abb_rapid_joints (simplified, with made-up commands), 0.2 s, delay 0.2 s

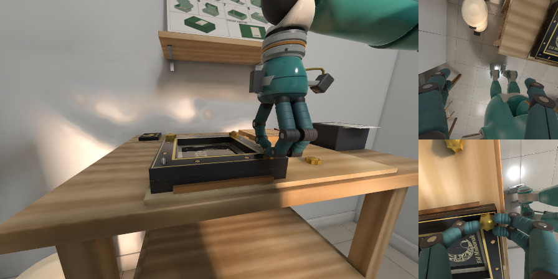R joints 87 84 -46 140 98 -94 -86, 354 -223 850, -1 0 -100, -96 27 1, 19, tips 0 -21 129, 12 16 130, -12 14 131. L joints 149 83 -76 120 -50 103 -15, 359 192 1070, 0 0 -100, 0 -100 0, 126, tips 0 75 145, 12 -74 147, -12 -74 147. Torso joints 356. Base. Camera 178 -34 929, 91 -36 -22, -37 -93 0
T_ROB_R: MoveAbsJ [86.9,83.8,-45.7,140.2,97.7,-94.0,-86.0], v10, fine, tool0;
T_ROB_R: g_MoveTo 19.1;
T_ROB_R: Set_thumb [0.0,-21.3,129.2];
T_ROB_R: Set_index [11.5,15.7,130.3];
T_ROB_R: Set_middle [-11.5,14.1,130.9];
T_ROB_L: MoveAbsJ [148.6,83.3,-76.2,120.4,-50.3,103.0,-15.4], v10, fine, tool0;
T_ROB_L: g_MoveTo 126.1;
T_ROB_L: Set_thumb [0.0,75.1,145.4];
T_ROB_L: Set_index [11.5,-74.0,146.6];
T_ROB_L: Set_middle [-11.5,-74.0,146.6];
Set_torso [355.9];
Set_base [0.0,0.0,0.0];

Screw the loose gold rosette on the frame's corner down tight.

T_ROB_R: MoveAbsJ [90.9,85.5,-48.2,140.4,99.3,-92.8,-36.3], v80, fine, tool0;
T_ROB_R: g_MoveTo 4.3;
T_ROB_R: Set_thumb [0.0,-4.9,120.5];
T_ROB_R: Set_index [11.5,2.6,124.3];
T_ROB_R: Set_middle [-11.5,1.9,123.9];
T_ROB_L: MoveAbsJ [149.8,83.0,-75.7,119.5,-49.6,104.1,-15.2], v30, fine, tool0;
Set_torso [348.6];
Set_base [0.1,-0.1,0.0];
